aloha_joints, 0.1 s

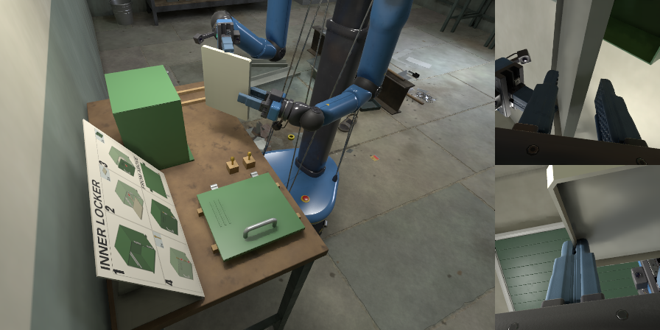R joints 2 -9 136 -109 67 42, 454 -35 1108, 52 85 -1, -1 0 -100, 2. L joints 1 -16 114 -82 59 93, 449 35 997, 52 -84 18, 85 53 -1, 40. Torso joints 647. Base. Camera 962 618 1477, -48 -51 -72, -76 65 4
[0.024, -0.285, 1.986, -1.439, 1.028, 1.622, 0.42, 0.037, -0.149, 2.373, -1.908, 1.175, 0.727, 0.02, 0.647, 0.000, 0.000, 0.000]

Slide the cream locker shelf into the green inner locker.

[-0.025, -0.261, 1.976, -1.450, 0.981, 1.630, 0.42, 0.037, -0.150, 2.375, -1.904, 1.173, 0.724, 0.00, 0.647, 0.000, 0.000, 0.000]
